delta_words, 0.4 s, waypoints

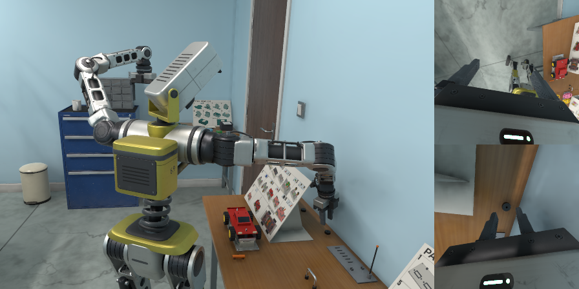R 491 649 1188, 18 97 13, 78 -23 58, 39. L -337 203 1471, 0 100 0, 94 0 -34, 110. Base. Camera 721, 1 27 96, 100 -4 0

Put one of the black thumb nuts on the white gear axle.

R right 12 down 51 tipaway 0 B500500500
